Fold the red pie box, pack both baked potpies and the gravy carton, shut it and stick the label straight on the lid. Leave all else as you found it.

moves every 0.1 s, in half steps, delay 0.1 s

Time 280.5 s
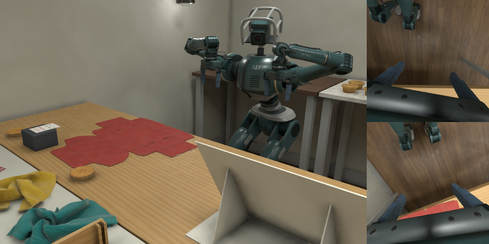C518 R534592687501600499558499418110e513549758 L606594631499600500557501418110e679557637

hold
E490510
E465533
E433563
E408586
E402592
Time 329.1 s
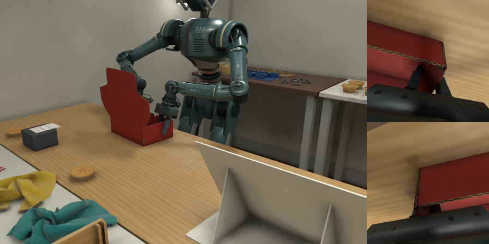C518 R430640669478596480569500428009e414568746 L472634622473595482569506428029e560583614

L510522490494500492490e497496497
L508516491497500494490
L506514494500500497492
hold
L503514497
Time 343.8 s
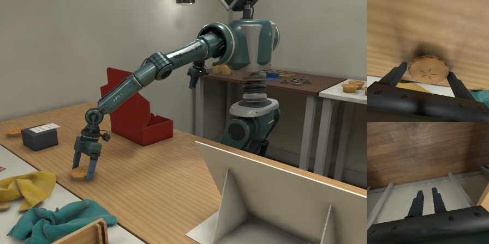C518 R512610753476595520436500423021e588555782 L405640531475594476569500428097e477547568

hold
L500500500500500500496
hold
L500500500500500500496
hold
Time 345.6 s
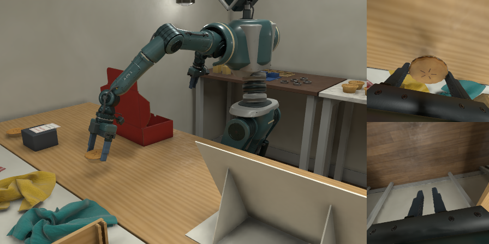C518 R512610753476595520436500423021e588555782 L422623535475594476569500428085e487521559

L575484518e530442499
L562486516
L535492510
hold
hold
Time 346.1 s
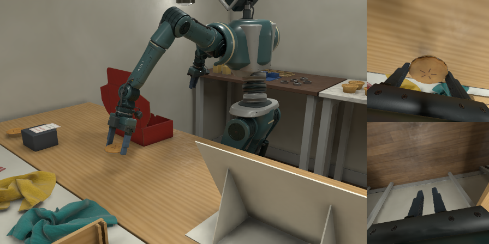C518 R512610753476595520436500423021e588555782 L437620539475594476569500428085e494507559

L500500500
hold
hold
B501498505
B502496514
B504493525
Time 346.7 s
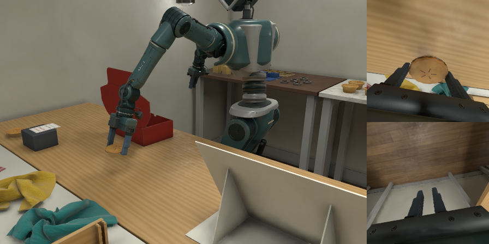C518 R511610752476595519437500422021e588555782 L438620538476594476570500429085e494507559

B505490534
B507488543
B508485552
B510483559
B511481566
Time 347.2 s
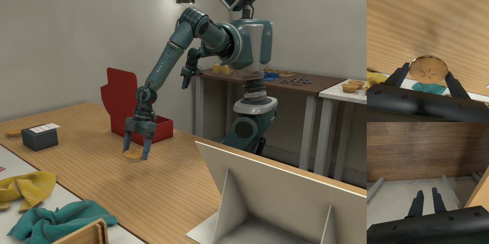C518 R499610748473595516449500414021e572555789 L459620525480594473580500440085e509507554

B512480572
B513479577
B514478580
B514477583
B514477583
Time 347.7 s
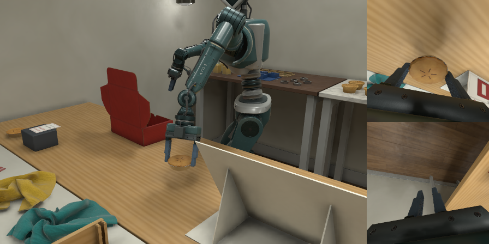C518 R478610736470595508475500403021e538555795 L500620510488594468593500464085e540507552

B514477583
B514478581
B513479578
B512480573
B511481568
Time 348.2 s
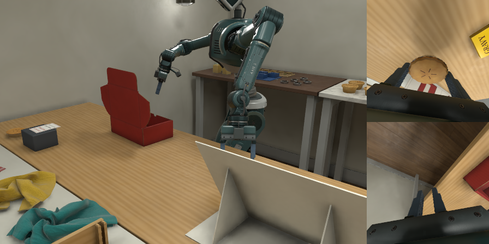C518 R460610717469595499504500400021e500555791 L548620508498594466600500493085e574507559

B510483561
B509485554
B507487546
B505489537
B504492527
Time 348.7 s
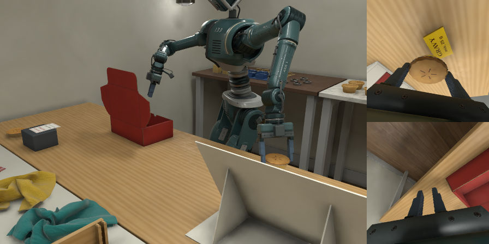C518 R452610701470595492524500403021e474555781 L580620514505594466599500513085e596507571

B503495517
hold
hold
hold
hold
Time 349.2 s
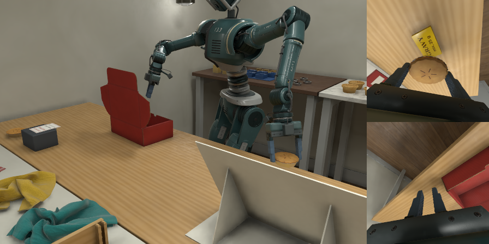C518 R451610697470595491528500404021e468555777 L586620516506594466598500517085e601507575

hold
L479494521500506500500
L456488541500510500500
L437484556501514498500
L429482564502516499500
L425482569502518501500
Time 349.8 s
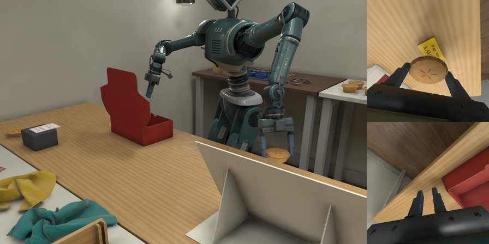C518 R450610698470595491528500404021e468555777 L578618524505594466599499511085e601504576

L424482571502520501500
L423482569502520501500
L425484569502518501500
L424484571502518501500
L425484569502518499500
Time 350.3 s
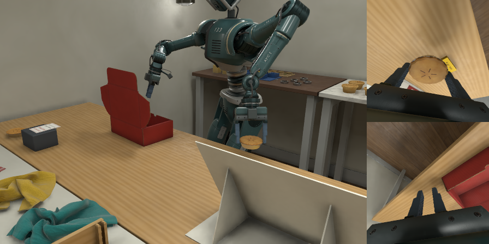C518 R450610698470595491528500404021e468555777 L559613542499595467600499494085e601501577

L423484569502518499500
L423484571502518501500
L423484571502518501500
L424484571502518501500
L425486569502518501500
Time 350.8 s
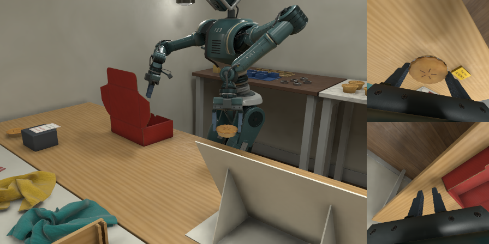C518 R451610697470595491528500404021e468555777 L538609561494595469597498477085e599508573

L423486569502518501500
L424486571502518499500
L424486571502518499500
L425486569502518501500
L423486569502518501500
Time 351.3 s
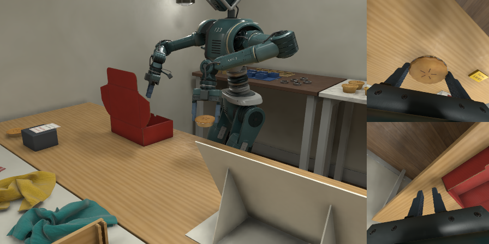C518 R450610697470595491528500404021e468555777 L519605580490596472592498461085e590531566

L424486571502518499500e412620507
L424488573502520499500e401602516
L424494571502520501500e398584528
L424502571502518501500e400570533
L424510571502518501500e401554537
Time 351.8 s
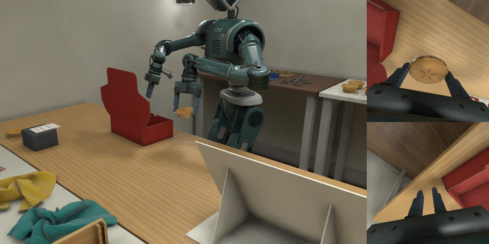C518 R450610698470595491528500404021e468555777 L499602598486596476584499446085e567560569

L424516571502518501500e406530535
L424518571502518501500e412520536
L425518569502518501500e416520544
L425518569502518499500e423522550
L427518570502516501500e426518553
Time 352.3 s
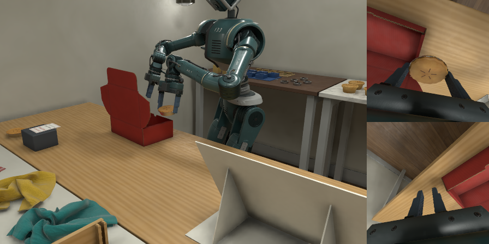C518 R450610697470595491528500404021e468555777 L479605617483596480574499433085e543570579

L432518565502510501500
L439518557
L453518545
L466520531499502502500
L483514516
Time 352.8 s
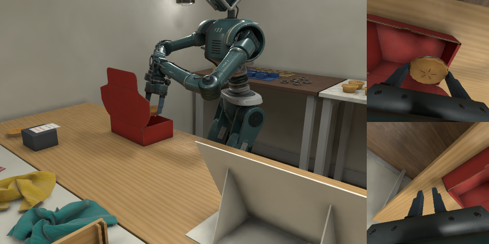C518 R450610698470595491528500404021e468555777 L462610633482597482569499427085e526573593

hold
hold
L502500501
L502504501
L502528501
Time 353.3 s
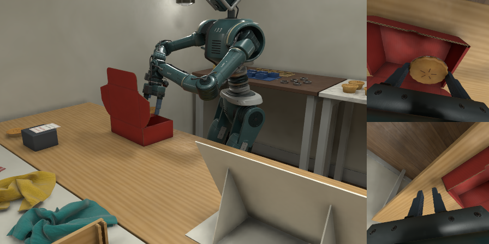C518 R450610697470595491528500404021e468555777 L460612635481597482568500427085e524574595

L504554499
L507576498
L509582498
L506578500
L504566501e512516508
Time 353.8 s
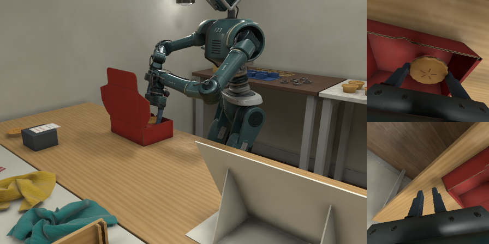C518 R450610698470595491528500404021e468555777 L461627635482597482568500427085e528579596

L502550501e507510506
L502536501e505508506
L502520501
L500506500500498500511
hold
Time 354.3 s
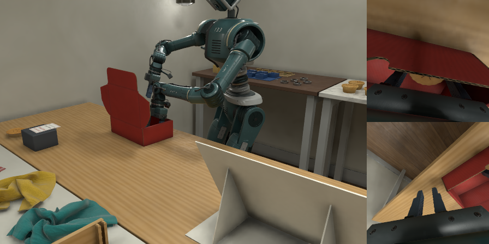C518 R451610698470595491528500404021e468555777 L461639635481597482568500427085e530582598

L500502500500500500500
hold
hold
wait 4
L498498499
hold
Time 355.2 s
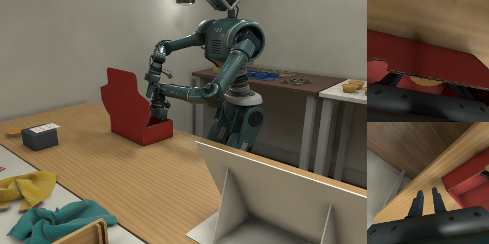C518 R451610697470595491528500404021e468555777 L461639635481597482569500427096e530583598

hold
hold
L500468500
L500434500
L498408499
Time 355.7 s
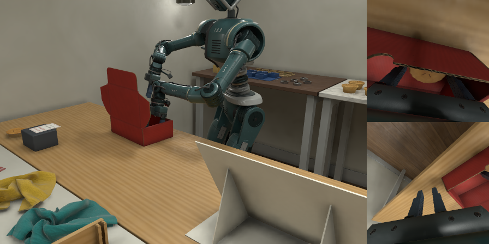C518 R450610697470595491528500404021e468555777 L461635635481597482569500427096e530582597

L503400497e483466480
L517402484
L535414467501498498500
L555440448
L572464434502498499513
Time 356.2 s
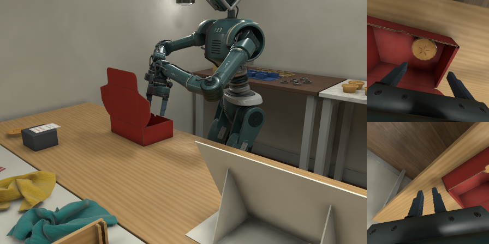C518 R450610698470595491528500404021e468555777 L466610630481597482569500428096e529574591

L580478428
L579480425501498498500
L578482427e592458442
L579482425501498498500e600446444
L581486426501498498500e608438453
